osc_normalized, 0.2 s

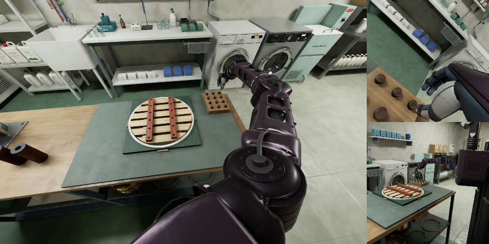R 480 -642 102, 0 1 -100, 86 -51 -1, 25, tips 13 20 105, 20 58 105, 5 58 106, -9 34 56, -17 33 50. Base. Head -38 52. Camera 110 -51 570, 49 -38 -78, -62 -78 0

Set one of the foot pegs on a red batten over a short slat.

[0.000, -0.002, -0.051, 0.000, 0.000, 0.000, 0.38, 0.000, 0.000, 0.000, 0.000, 0.000, 0.000, 0.000, 0.000, 0.000, 0.000, 0.000, 0.000, 0.000, 0.000, 0.000, 0.000, 0.000, 0.000, 0.000, 0.000]
